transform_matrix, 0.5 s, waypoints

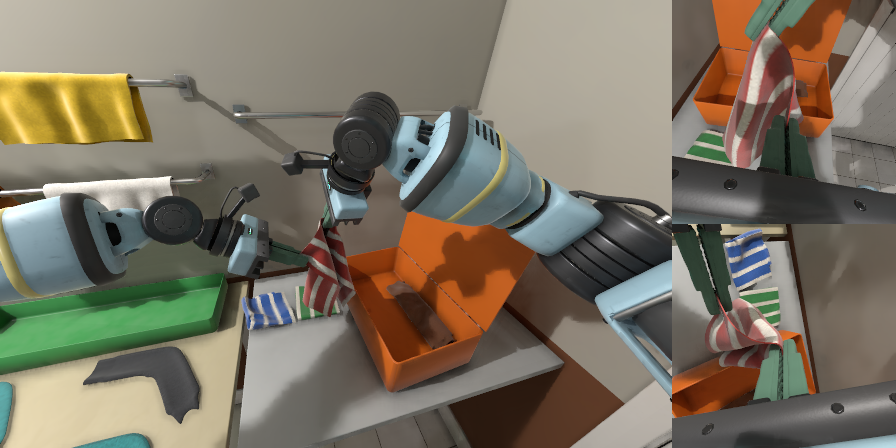R 595 -23 1141, 49 22 -84, 83 16 53, 2. L 551 34 1083, 19 -83 -52, -98 -18 -6, 2. Base. Head -4 29. Camera 200 -7 1349, 87 -7 -48, -8 -100 0
right matrix: -0.249 0.833 0.494 0.595 0.963 0.156 0.222 -0.023 0.108 0.530 -0.841 1.141; gripper: 0.002
left matrix: 0.045 -0.981 0.188 0.551 -0.521 -0.184 -0.833 0.034 0.852 -0.061 -0.519 1.083; gripper: 0.002
base: 0.000 0.000 0.000
head: -0.079 0.502

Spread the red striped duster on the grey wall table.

right matrix: -0.268 0.869 0.416 0.588 0.948 0.161 0.273 -0.021 0.170 0.467 -0.868 1.140; gripper: 0.000
left matrix: 0.043 -0.971 0.236 0.544 -0.781 -0.180 -0.598 0.059 0.623 -0.158 -0.766 1.099; gripper: 0.006
